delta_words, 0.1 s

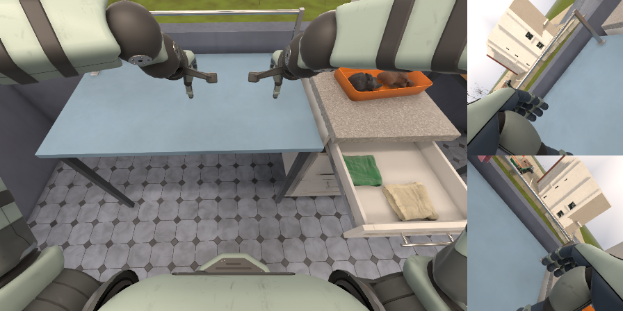R 110 332 444, 0 98 22, 1 -22 98, 66, tips 12 0 104, 18 78 105, 3 78 105, -11 79 102. L -110 333 444, 0 98 22, -1 22 -98, 66, tips 12 0 104, 18 -78 105, 3 -78 105, -10 -79 102. Base. Head 0 57. Camera 1475, 0 84 54, 100 0 0

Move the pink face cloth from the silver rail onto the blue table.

R right 0 tipaway 0 close 1t500500500i500500500m500500500r500500500 L right 0 tipaway 0 open 1t500500500i500500500m500500500r500500500 B500533500
